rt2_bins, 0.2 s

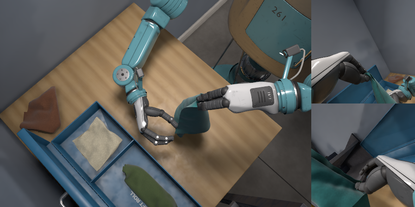R 541 -44 1026, -37 93 -3, 93 37 0, 25, tips 15 27 124, 21 67 125, 4 67 125. L 489 -21 1254, 34 -54 -77, -74 35 -57, 0, tips 13 -39 125, 20 -50 126, 4 -49 126. Base. Camera 682 18 1773, -22 -20 -96, -69 72 1

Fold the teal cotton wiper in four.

0 128 130 128 128 128 128 187 128 128 128 128 128 128 128 128 128 128 128 128 128 128 128 255 128 128 128 128 128 128 128 128 128 128 128 128
